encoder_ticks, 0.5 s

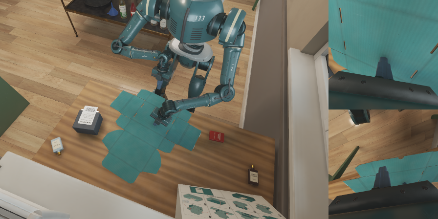R joints 43 27 -83 129 31 -104 91, 295 -54 815, 29 0 -96, -1 100 0, 0. L joints 47 19 -64 78 55 -71 48, 504 32 756, 12 -30 -95, 4 95 -30, 0. Torso joints 392. Base. Camera 919 253 1722, -47 -19 -86, -45 89 4
2540,2352,1101,3519,2396,869,3079,0,2580,2264,1325,2935,2674,1236,2589,0,392,0,0,2048

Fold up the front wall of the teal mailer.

2475,2336,1010,3411,2241,972,3121,0,2570,2258,1316,2918,2672,1242,2583,0,392,0,0,2048
